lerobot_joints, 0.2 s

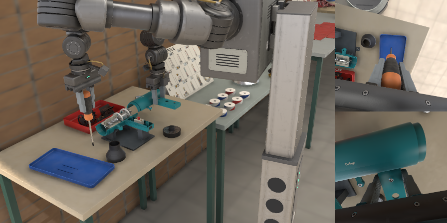R joints 79 22 -111 98 -66 -13 -4, 467 -168 89, 0 1 -100, -19 -98 -1, 43. L joints 109 45 -119 115 -70 7 148, 470 319 273, -1 -1 -100, 19 98 -1, 29. Torso joints 885. Base. Camera -276 1201 791, 41 -80 -44, -90 -44 -4
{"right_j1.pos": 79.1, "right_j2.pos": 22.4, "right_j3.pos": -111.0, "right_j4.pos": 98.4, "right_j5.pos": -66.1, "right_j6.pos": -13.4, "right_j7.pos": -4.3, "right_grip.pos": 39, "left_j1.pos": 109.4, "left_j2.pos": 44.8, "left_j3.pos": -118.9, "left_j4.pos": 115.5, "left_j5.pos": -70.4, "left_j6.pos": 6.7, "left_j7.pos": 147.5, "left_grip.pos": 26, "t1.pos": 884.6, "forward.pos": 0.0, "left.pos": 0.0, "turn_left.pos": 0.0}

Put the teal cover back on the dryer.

{"right_j1.pos": 82.0, "right_j2.pos": 19.3, "right_j3.pos": -108.7, "right_j4.pos": 99.4, "right_j5.pos": -69.9, "right_j6.pos": -10.6, "right_j7.pos": 0.1, "right_grip.pos": 30, "left_j1.pos": 109.4, "left_j2.pos": 44.8, "left_j3.pos": -118.9, "left_j4.pos": 115.5, "left_j5.pos": -70.4, "left_j6.pos": 6.7, "left_j7.pos": 147.5, "left_grip.pos": 0, "t1.pos": 884.6, "forward.pos": 0.0, "left.pos": 0.0, "turn_left.pos": 0.0}
